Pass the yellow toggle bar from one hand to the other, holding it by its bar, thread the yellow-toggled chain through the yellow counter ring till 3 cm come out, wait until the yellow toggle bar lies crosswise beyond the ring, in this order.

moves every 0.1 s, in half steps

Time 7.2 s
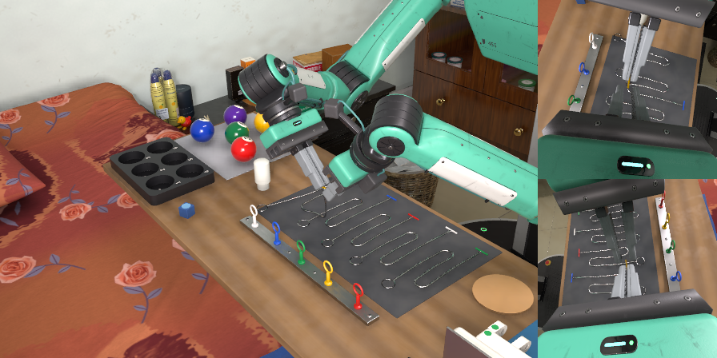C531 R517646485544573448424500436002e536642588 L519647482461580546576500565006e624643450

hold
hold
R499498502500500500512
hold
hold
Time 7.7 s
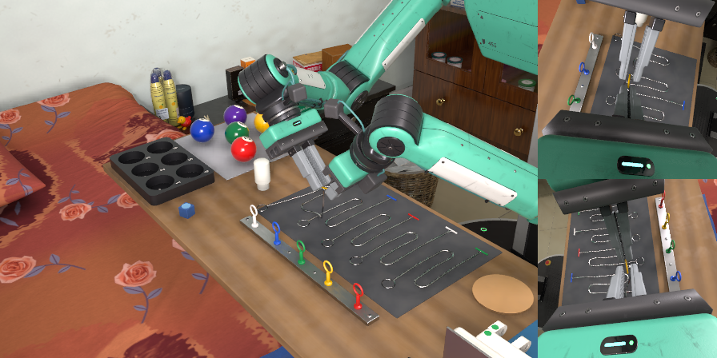C531 R517646485544573448424500435014e536642587 L519647482461580546576500565002e624643450

R502498501
R501498504 L503496497
R489498521 L515490482500496500500
R475498544e492502525 L524482466501490498500
R473492569e492508542 L521478463500480494500
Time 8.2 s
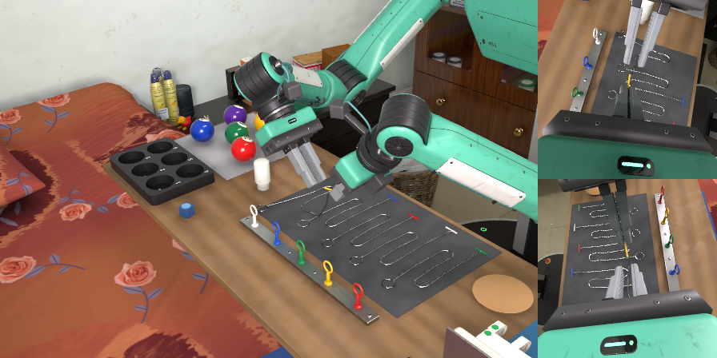C531 R514646490544573448424500436014e535643591 L522646478460580545574499567002e627643448

R480486584 L511476466497470489500
R489488577e485504563 L503478472498466487500
R499490554e481494557 L502478475498466487500
R503494528e487492534 L502480475497466489500
L503480473497466489500
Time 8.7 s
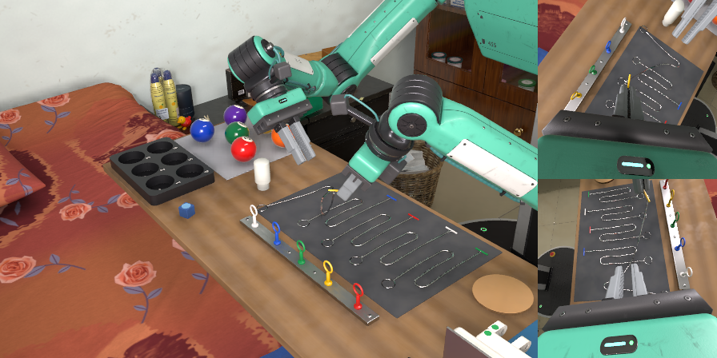C531 R511644505544573448423500436014e531643605 L523640470458585531551494586002e627640445

L503480473497466489500e485490501
L503480473498466487500e482490503
L502480475498466487500e482486498
L502480475497466489500e486476485
L502480475497466489500e492464474
